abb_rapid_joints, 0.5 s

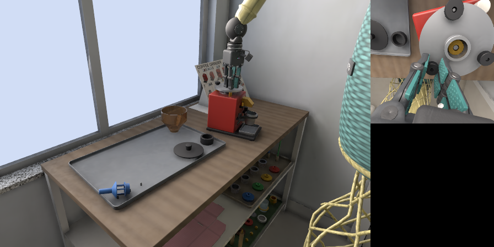R joints 148 39 -6 123 -63 -32 63, 562 -440 1029, 0 0 -100, -54 -84 0, 21. Torso joints 788. Base. Camera 301 628 1327, 38 -83 -42, -91 -42 1
MoveAbsJ [148.0,38.7,-5.8,123.0,-63.2,-32.0,63.5], vmax, fine, tool0;
g_MoveTo 20.9;
Set_torso [788.3];
Set_base [0.0,0.0,0.0];

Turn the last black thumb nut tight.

MoveAbsJ [147.1,29.9,-10.9,123.0,-47.8,-24.3,98.7], vmax, fine, tool0;
g_MoveTo 35.8;
Set_torso [787.2];
